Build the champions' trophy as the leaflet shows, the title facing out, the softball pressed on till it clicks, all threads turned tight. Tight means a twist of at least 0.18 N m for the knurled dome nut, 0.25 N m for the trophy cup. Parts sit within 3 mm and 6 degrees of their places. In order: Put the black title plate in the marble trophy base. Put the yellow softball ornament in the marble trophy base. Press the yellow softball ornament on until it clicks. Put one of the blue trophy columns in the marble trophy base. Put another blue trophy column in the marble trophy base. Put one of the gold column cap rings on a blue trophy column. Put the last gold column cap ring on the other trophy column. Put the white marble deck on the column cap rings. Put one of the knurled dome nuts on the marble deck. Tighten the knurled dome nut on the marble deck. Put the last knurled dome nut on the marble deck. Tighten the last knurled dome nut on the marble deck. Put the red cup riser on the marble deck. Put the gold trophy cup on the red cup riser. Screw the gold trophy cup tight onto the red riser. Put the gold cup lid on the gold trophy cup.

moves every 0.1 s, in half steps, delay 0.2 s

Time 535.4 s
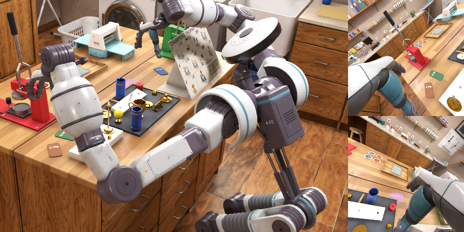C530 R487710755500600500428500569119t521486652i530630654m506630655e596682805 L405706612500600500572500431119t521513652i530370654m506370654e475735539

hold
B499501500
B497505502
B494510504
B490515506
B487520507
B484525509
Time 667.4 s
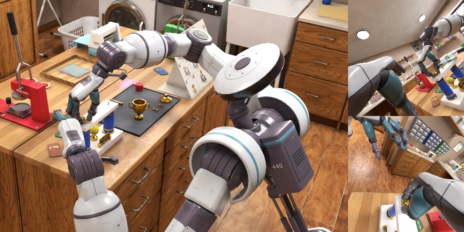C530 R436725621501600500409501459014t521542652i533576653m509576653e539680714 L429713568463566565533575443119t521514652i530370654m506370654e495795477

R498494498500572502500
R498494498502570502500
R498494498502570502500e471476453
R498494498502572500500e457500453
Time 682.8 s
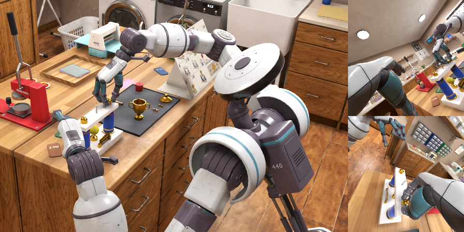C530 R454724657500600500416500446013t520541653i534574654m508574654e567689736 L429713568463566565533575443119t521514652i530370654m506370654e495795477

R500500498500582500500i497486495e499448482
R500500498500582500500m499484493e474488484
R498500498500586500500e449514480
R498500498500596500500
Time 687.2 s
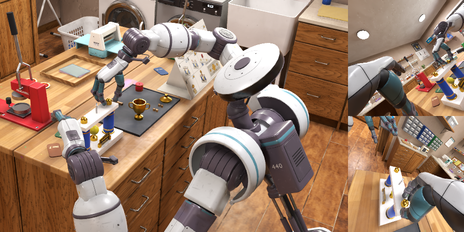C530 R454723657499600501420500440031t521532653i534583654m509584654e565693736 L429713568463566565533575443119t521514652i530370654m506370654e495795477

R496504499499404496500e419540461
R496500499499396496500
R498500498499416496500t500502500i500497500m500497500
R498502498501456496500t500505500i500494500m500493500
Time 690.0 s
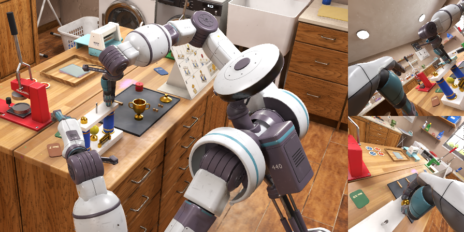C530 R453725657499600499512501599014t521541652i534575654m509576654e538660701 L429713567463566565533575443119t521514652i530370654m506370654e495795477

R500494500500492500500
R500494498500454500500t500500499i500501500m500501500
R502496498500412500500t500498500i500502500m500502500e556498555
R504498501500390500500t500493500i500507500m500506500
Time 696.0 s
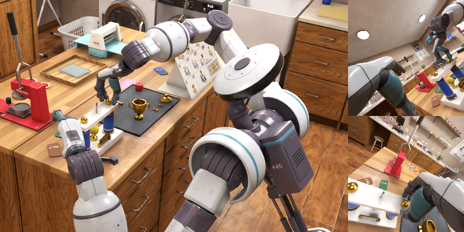C530 R454724657501600501412501547031t521533653i534584655m509584654e562670726 L429713568463566565533575443119t521514652i530370654m506370654e495796477

R501504504496412499500
R499502504496418499500
R500502502496418499500
R498502502496418499500e482564509
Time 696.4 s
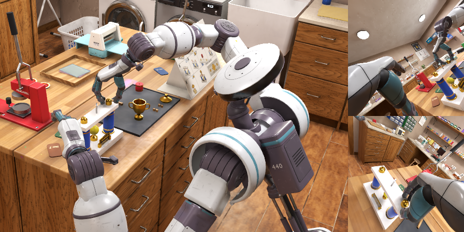C530 R454724657501600502402501482031t521532653i534584655m509584654e568683735 L429713568463566565533575443119t521514652i530370654m506370654e495795477

R498502502496418499500
R498502502498414498500
R498504500498410498500e437556478
R498504500498404498500
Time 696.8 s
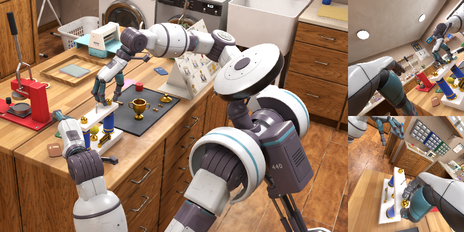C530 R454723657500600501429500430031t521532653i534584655m509584654e562696736 L429713568463566565533575443119t521514652i530370654m506370654e495795477

R498502498500396498500e409532449
R498502498501412496500t500501501i500497500m500497500
R498502498501452496500t500505501i500493500m500494500
R500504498501484496500t500508500i500495500m500491500
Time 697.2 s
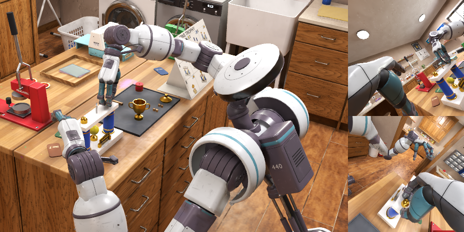C530 R454724658498600500491500400031t521532653i534583655m509584654e547704727 L429713568463566565533575443119t521514652i530370654m506370654e495795477

R502500500t500505500i500495500m500495500
R502500500500520500500t500505500i500495500m500499500
R500500500500562500500t501504499i499498500m500497499e557486537
R502500500500592500500t502517494i498493497m499491496
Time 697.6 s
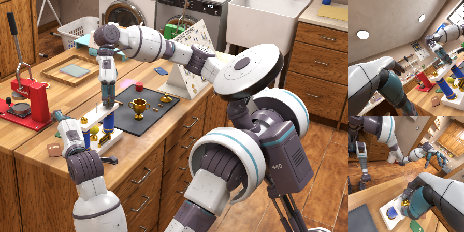C530 R454724657500600500503500400019t521538653i534577655m509577655e546704727 L429713568463566565533575443119t521514652i530370654m506370654e495795477

R504498501500600502500t504529489i497487495m499486494e588458546
R502498500497596504500t504529489i498485494m499486494
R502496498497590504500t504529488i498484494m499486494e569438523
R502494498497584504500t504530488
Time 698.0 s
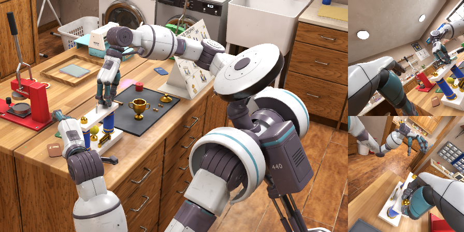C530 R454725658501600501443502418013t521542652i533576654m508575654e561696735 L429713568463566565533575443119t521514652i530370654m506370654e495796477

R500494498499582504500m500487494
R500494498500582502500t503528488
R500494498500582502500
R499494496502584502500t503526490i497487495m499488495e477472480
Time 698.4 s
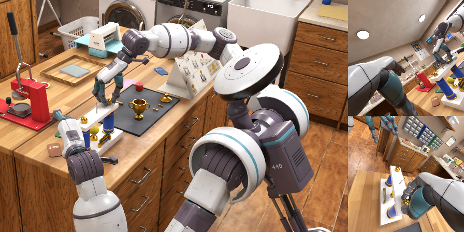C530 R454725657501600500406501466012t522542652i534575654m508574654e569684735 L429713568463566565533575443119t521514652i530370654m506370654e495796477

R499494496502590502500e445508475
R499494496500598500500
R496494497500606500500t502525491m500489495
R497494495502612500500
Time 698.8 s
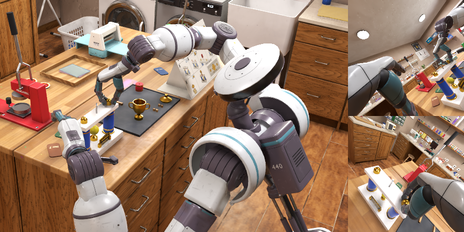C530 R454725657500600499404501528012t521542652i534575654m508574654e560681730 L429713568463566565533575443119t521514652i530370654m506370654e495795477

R496494497504614499500e414446415
R496494497504614499500i498488496m500490495e425418399
R498494498502616498500t503525491e439404389
R498494500502610498500e444426396
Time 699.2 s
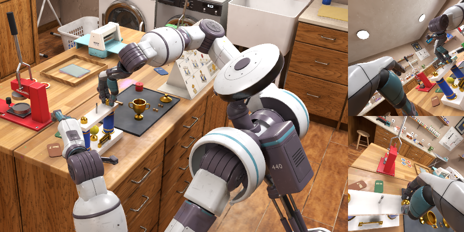C530 R454725657500600498454502589013t521541652i534574654m508574654e545669714 L429713568463566565533575443119t521514652i530370654m506370654e495795477

R498492500502574498500e462460431
R498492500502530498500e483484469
Re496492489
hold
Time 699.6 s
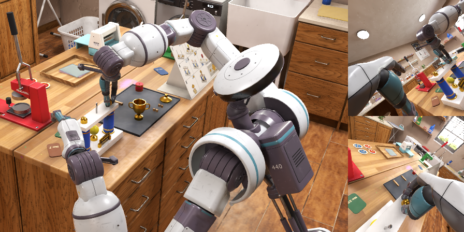C530 R453725656499600499516501599013t520542652i534575654m508575654e537660700 L428713567463566565533575443119t521514652i530370654m506370654e495795477

R500500498
hold
R502498500
hold
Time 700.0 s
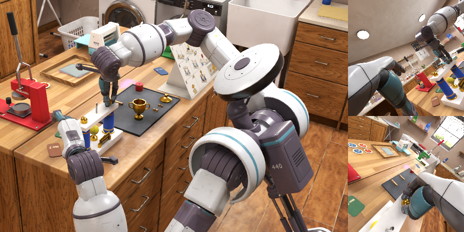C530 R453725656500600500516500599013t521542652i534575654m508575654e537659700 L429713568463566565533575443119t521514652i530370654m506370654e495795477

Rt503522492i497489496m500490496
R500496500t501510497i499495498m500495498
R500494502t499500500i501500500m499500500
R500492500t500499500i501500500m500501500
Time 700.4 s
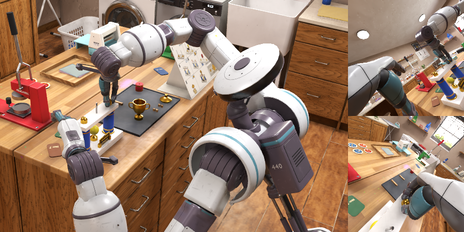C530 R453725657500600500516500599013t521542652i534575654m509575654e537659700 L429713568463566565533575443119t521514652i530370654m506370654e495795477

R500490500i500501500
R500492500500468500500t500500499i499501500m500501500
R502496500500422500500t500499500i499502500m500501500e549500550
R504498501500394500500t500495500i499506500m500505499
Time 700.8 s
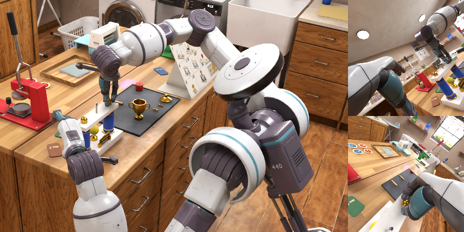C530 R453724657500600500508500600018t520539653i535577654m508578654e539659701 L429713568463566565533575443119t521514652i530370654m506370654e495795477

R504498501500386500500t501493500i499507500m501507499e582520586
R502502500498384500500t501495500i500504500m501506500
R502502500498384502500m501502501e587552591
R503504505498390502500t500499501
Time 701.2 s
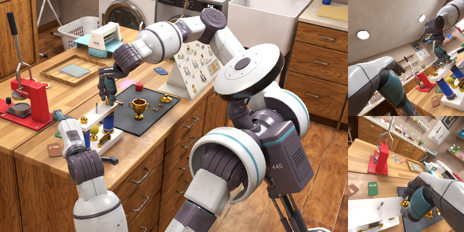C530 R454723656501600501434500575030t521533652i534583654m509584654e553663717 L429713568463566565533575443119t521514652i530370654m506370654e495796477

R503500505498398502500e566570571
R502502502496406501500
R500502502496412501500e535566544
R500504502496416499500
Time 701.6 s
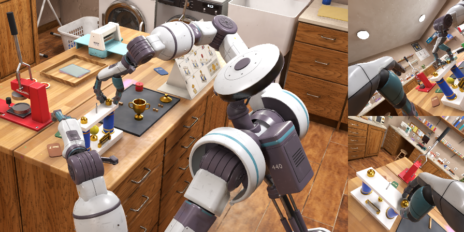C530 R454723657501600502400500509031t521532653i534583654m509584654e566676731 L429713568463566565533575443119t521514652i530370654m506370654e495796477

R500502502496418499500
R500504502496420499500
R497502504496420497500e475562504
R498502502498416498500
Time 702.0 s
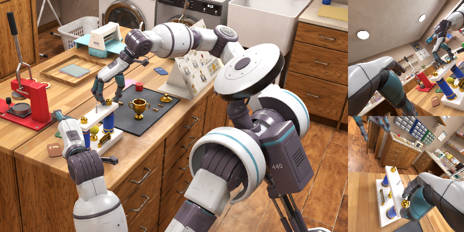C530 R454723657500600501413500451031t521532653i534583654m509584654e567689736 L429713568463566565533575443119t521514652i530370654m506370654e495795477

R498502500498410498500
R498506498499406496500e426548468
R496504497499400496500
R498502498499404496500t500503500i499499500m500498500
